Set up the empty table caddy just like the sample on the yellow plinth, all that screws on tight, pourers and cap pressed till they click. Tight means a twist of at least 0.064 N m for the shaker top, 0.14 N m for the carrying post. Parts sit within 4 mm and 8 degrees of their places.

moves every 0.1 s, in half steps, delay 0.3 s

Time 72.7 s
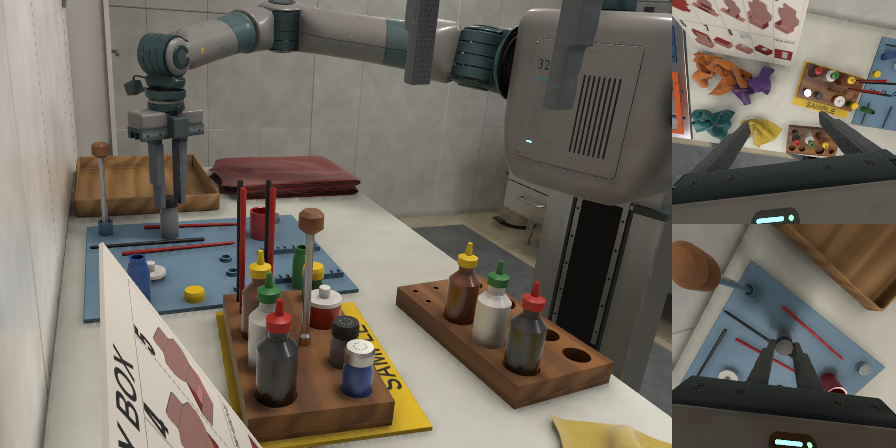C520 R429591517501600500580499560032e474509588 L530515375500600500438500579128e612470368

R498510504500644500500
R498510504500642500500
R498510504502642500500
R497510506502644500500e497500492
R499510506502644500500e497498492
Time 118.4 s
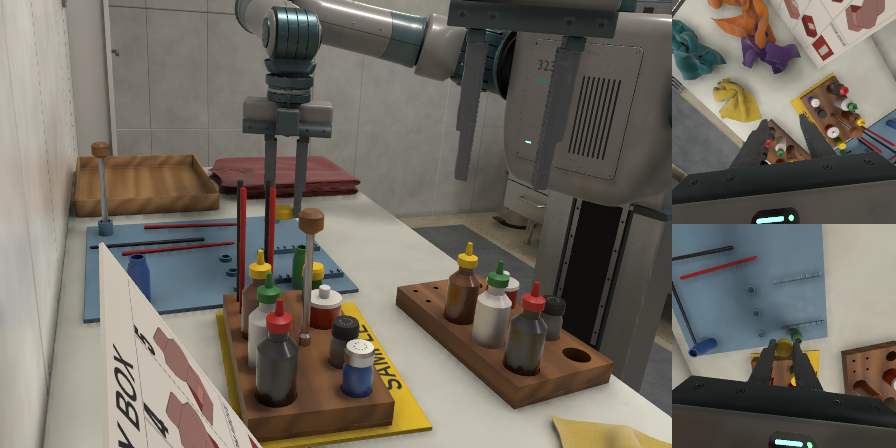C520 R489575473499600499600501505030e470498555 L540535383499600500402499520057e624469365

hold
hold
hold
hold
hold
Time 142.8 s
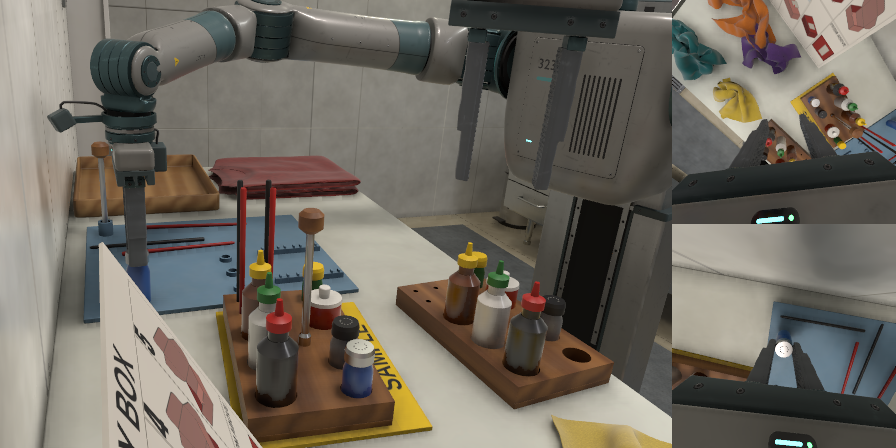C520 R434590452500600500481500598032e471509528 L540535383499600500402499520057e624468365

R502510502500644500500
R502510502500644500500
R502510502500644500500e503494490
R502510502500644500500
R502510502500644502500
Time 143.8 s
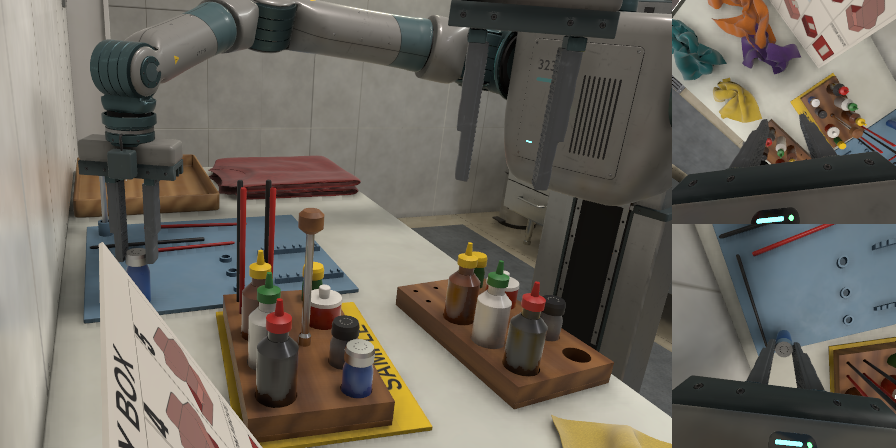C520 R434591452500600500597500477032e471504526 L540535383499600500402499520057e624469365

R502510502502544500500
hold
hold
hold
hold
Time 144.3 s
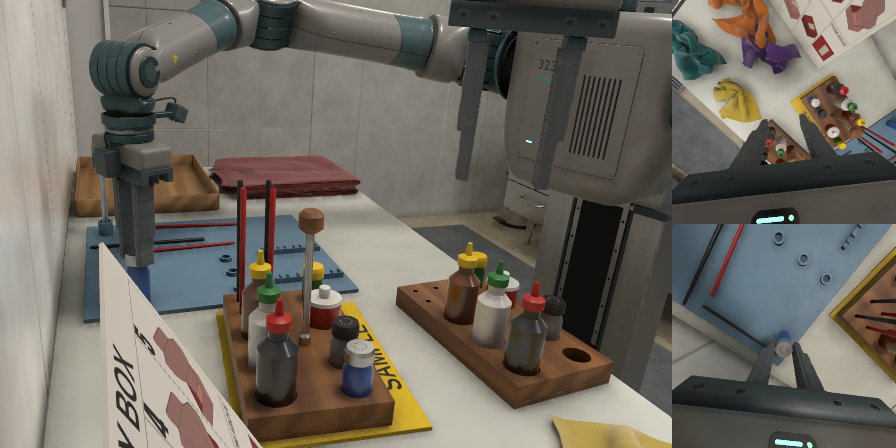C520 R434591452500600500573500432032e472504526 L540535383499600500402499520057e624469365

R502510502500500500514
R502510502500500500512
hold
hold
R504494502500496502500
R502494502500480502500e503496492
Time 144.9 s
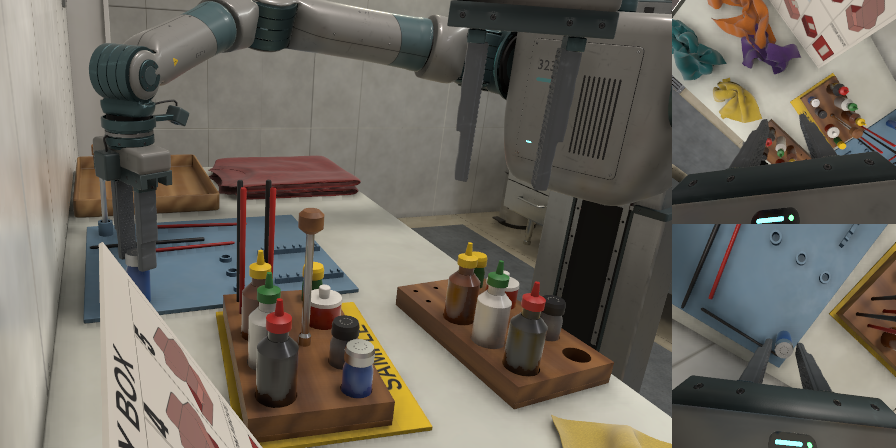C520 R434593452501600500572500431044e472504526 L539535382500600500402500520057e624469365

R502492502500456500500
R500490500500420500500
R502490500500390500500
R502492502498372500500
R502494502498362500500
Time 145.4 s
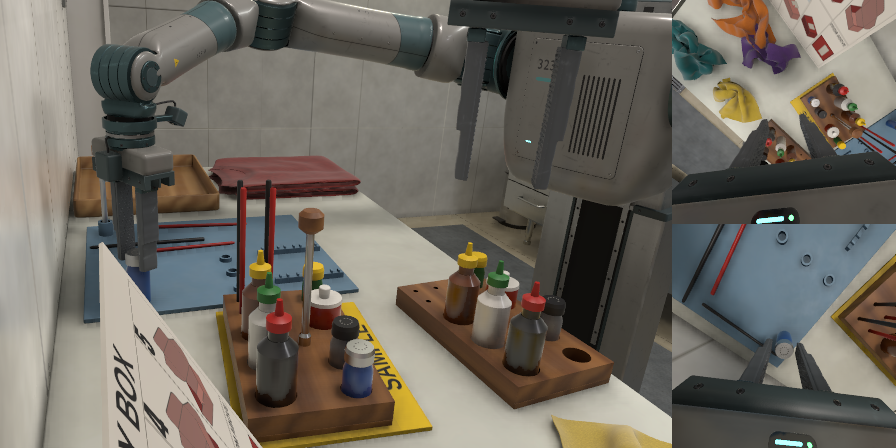C520 R434592452500600500582500442044e472503526 L540535383499600500402499520057e624468365

R502496502500360500500
R502498502500358500500
R502498500500358500500e501514492
R502498502500358500500
R502498502500358500500
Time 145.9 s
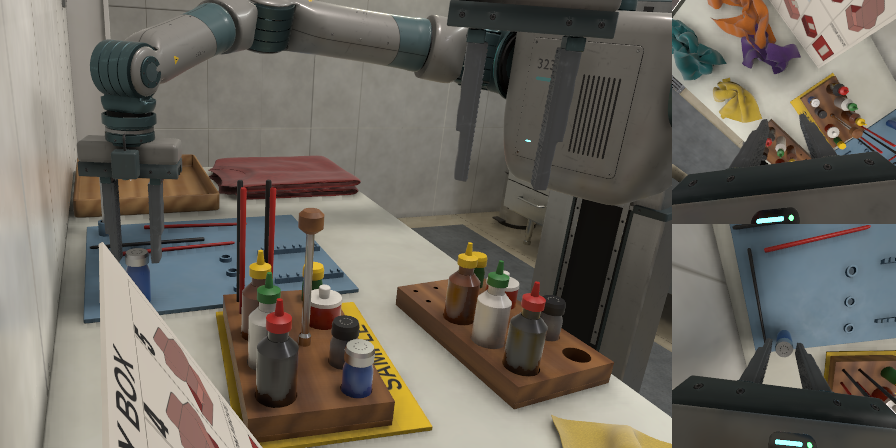C520 R434591452500600500596500529044e471506527 L540535383499600500402499520057e624468365

R502498502500358500500
R502500502500358500500
R502498502500358500500
R502498502500358500500e501510492
R502498500500362500500
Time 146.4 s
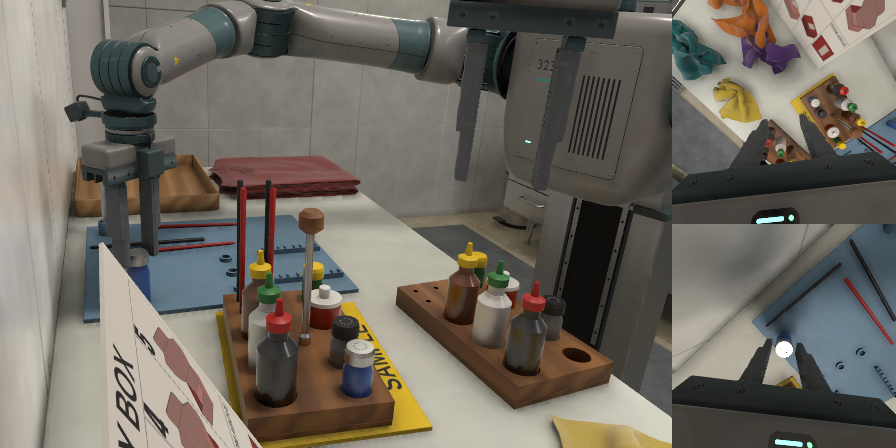C520 R434591452500600500527500596044e471508528 L540535383499600500402499520057e624468365

R504498500500382500500
R504498500500408500460
R502498502500444500460
R502498502500472500468
hold
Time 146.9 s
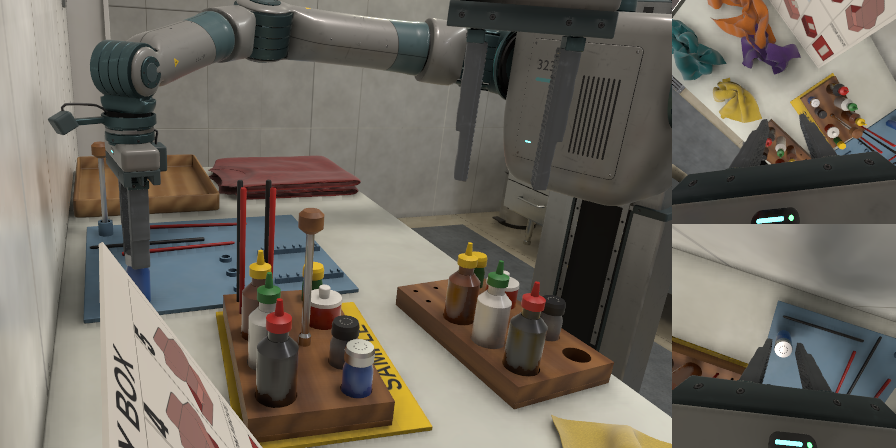C520 R434591452500600500439500579044e470510528 L540535383499600500402499520057e624468365

R502500502500500500500
R502502500500520500500
R502506500500544500500
R502508502500580500500
R502510502500610500500
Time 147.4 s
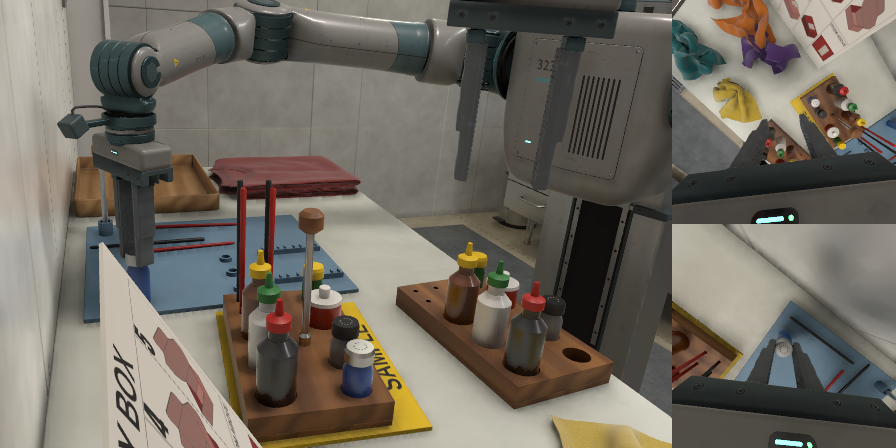C520 R434591452500600500426500568032e470510528 L540535383499600500402499520057e624468365

R502510502500630500500e502498486
R502510502500640500500
R502510502500642500500
R502510502500644500500
R502510502500644500500
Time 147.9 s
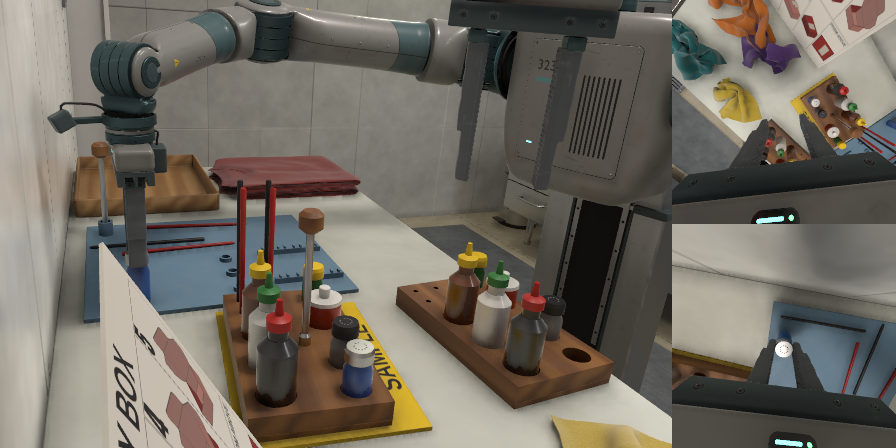C520 R434591452500600500481500598032e471509528 L540535383499600500402499520057e624468365

R502510502500644500500
R502510502500644500500e502496486
R502510502500642500500e502494484
R502510502500642500500
R502510502500644500500
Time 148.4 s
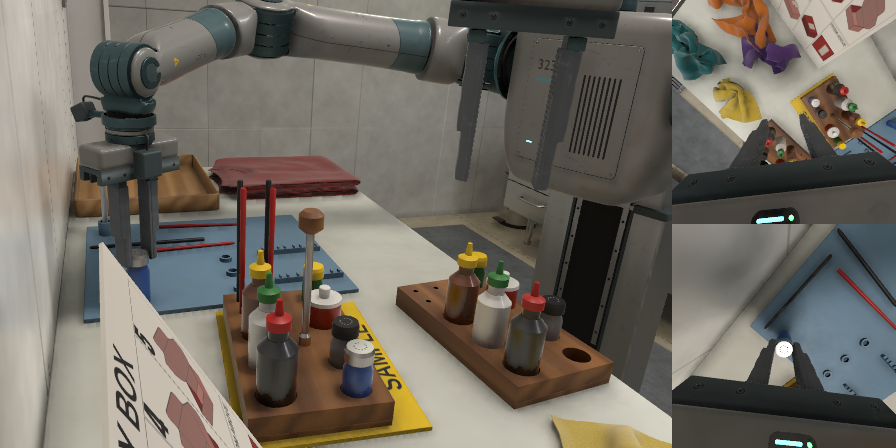C520 R434591452500600500572500569032e471507527 L540535383499600500402499520057e624468365

R502510502500644500500
R502510502502640500500
R502510502502620500500
R502510502502592500500
R502510502500558500500
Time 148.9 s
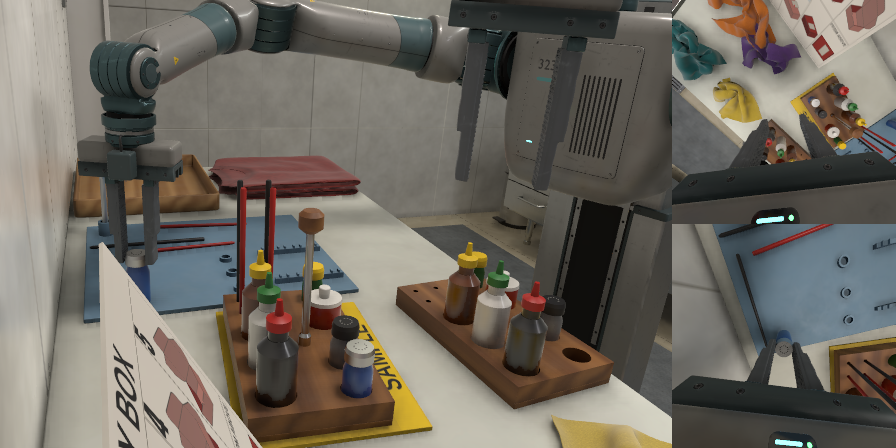C520 R434591452500600500597500476032e471505527 L540535383499600500402499520057e624468365

hold
hold
hold
hold
hold
